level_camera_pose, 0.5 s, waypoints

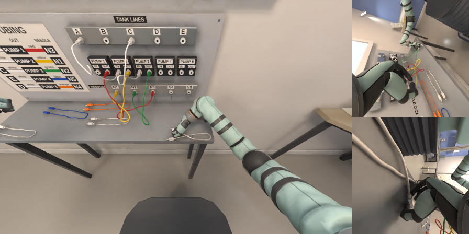R -4 510 338, -49 80 34, -50 6 -87, 12, tips 14 22 91, 14 56 91, 5 37 62. L -441 223 208, -12 88 45, -97 0 -25, 0, tips 15 -30 90, 16 -48 92, 6 -37 63. Base. Head 0 43. Camera 1371, 0 76 65, 100 0 0
R499627334451580534450506413012t500500500i500500500m500500500 L390556302488588545403500475000t500500500i500500500m500500500 B500500500 E500500

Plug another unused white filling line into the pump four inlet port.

R499628334451580534450507413004t501505500i501493501 Lt500499500m500501500
